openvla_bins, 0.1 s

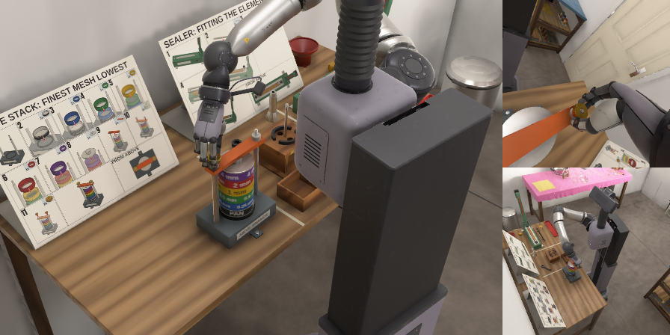R -77 -21 1281, 0 76 65, -28 63 -73, 25, tips 13 19 105, 20 57 106, 5 58 105, -8 34 55. Base. Camera 1054, 1 -76 -65

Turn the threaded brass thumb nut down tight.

128 128 128 128 128 128 30 129 137 126 127 124 127 128 126 127 128 128 128 128 128 128
